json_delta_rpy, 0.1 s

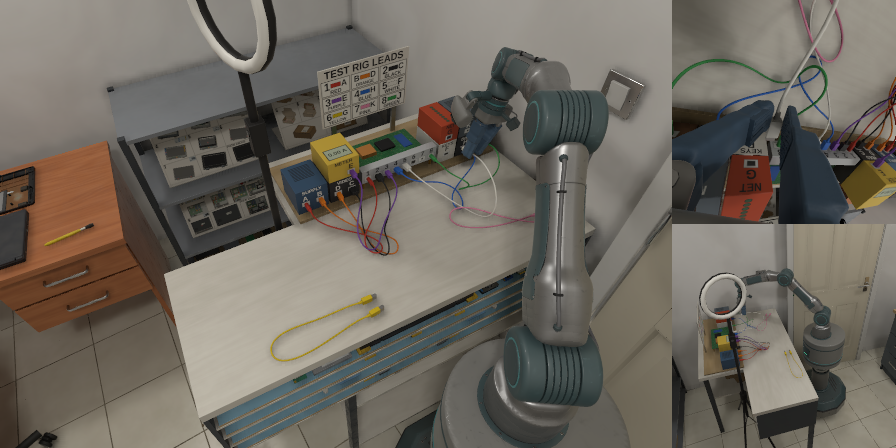R 599 -297 127, 6 26 -96, -2 97 26, 14. Base. Camera -101 427 873, 63 -27 -73, -45 -89 -6

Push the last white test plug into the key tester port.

{"arm": {"position": {"x": 8.7, "y": -2.4, "z": -18.1}, "rotation": {"roll": 0.2, "pitch": -0.1, "yaw": -0.3}, "grip": 0.09}}
